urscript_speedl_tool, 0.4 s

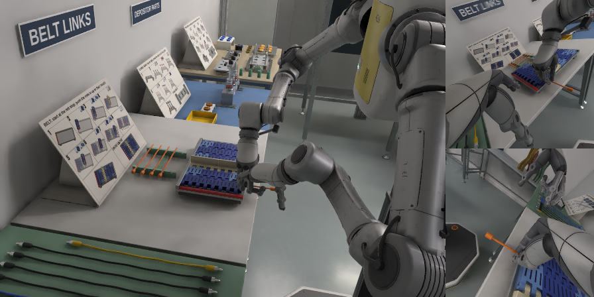R 129 687 1011, 4 100 -1, -17 0 -99, 0, tips 17 41 135, 17 61 135, 7 48 71, -11 45 63. L 149 604 841, 4 97 25, 85 10 -52, 104, tips 9 10 133, 26 -110 135, 7 -113 135, -11 -44 71. Base. Camera 729, 3 48 87, 100 -6 0

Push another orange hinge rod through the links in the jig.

speedl(in_tool([0.000, 0.000, 0.000, 0.00, 0.00, 0.00]), a=5) # right
rq_move(243) # right
set_thumb([-0.001, -0.011, 0.000]) # right
set_index([-0.001, 0.008, 0.000]) # right
set_middle([0.000, -0.003, 0.013]) # right
set_ring([0.000, -0.004, 0.017]) # right
speedl(in_tool([0.000, 0.000, 0.000, 0.00, 0.00, 0.00]), a=5) # left
rq_move(0) # left
set_thumb([0.000, 0.000, 0.000]) # left
set_index([0.000, 0.000, 0.000]) # left
set_middle([0.000, 0.000, 0.000]) # left
set_ring([0.000, 0.000, 0.000]) # left
set_base([0.000, 0.000, 0.000])
